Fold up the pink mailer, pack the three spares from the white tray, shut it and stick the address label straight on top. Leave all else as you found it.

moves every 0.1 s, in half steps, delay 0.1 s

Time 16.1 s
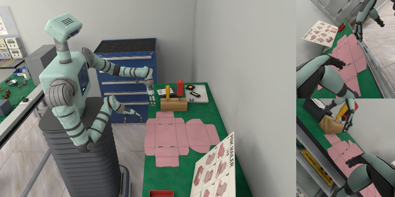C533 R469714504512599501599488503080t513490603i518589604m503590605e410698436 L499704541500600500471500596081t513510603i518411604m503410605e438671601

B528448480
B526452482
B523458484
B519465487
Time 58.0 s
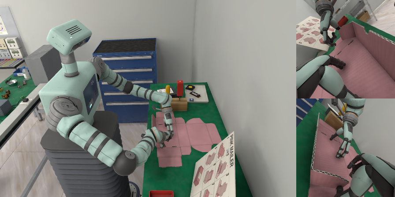C533 R516720467511599513561484578031t513509591i513570591m505536563e473655378 L521727500502600497477503597081t513509603i518411604m504411605e456680561

R495494529495464505500 Lm501505501
R489494530497464505500
R485496531498464502500
R483496529500464500500 Lm501505502
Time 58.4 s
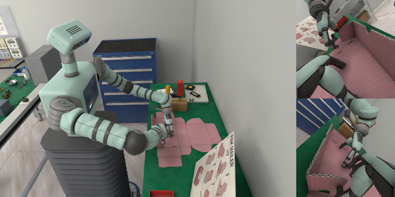C533 R515720473505599511538488592031t512509591i513570591m505536563e483640389 L521727500502600498477502597081t513509603i518411604m504411605e456680561

R484494527500468500500
R482496527498474500500t501500500e509432602 Lm501505503
R476500526498478500500e501474567
R472504525500482502500
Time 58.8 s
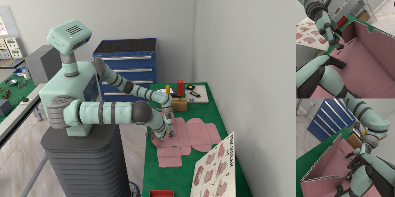C533 R511720480503599512516488598031t512509591i513570591m505536563e489622410 L521727500501600498477502597081t513508603i518411604m504410605e456680561

R472506523500490502500
R471506521 Lt500497500
R482476511
R500432498500502500500
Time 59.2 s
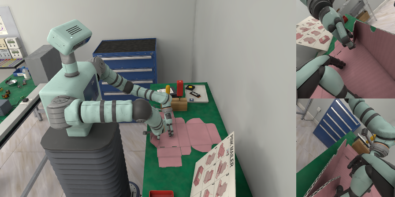C533 R505721485501599512510488599032t513509591i513570591m505536563e489623415 L521727500502600498477503597081t513508602i518411604m504410605e456680561

R530438476500506500500
R561478453500510502500
R581504441500514502500
R587512438500514500500e502518486
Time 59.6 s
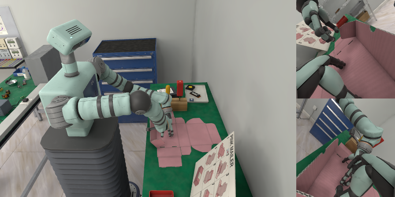C533 R514712478502599512515488598032t513509591i513570591m505536563e488613414 L521727500502600498477503597081t513508602i518411604m504410605e456680561

R584514437500514498500e505536471
R584516435500514498500e503542473 Lm500506502
R582516437500514500500e500546478
R581516439500516500500e499552480
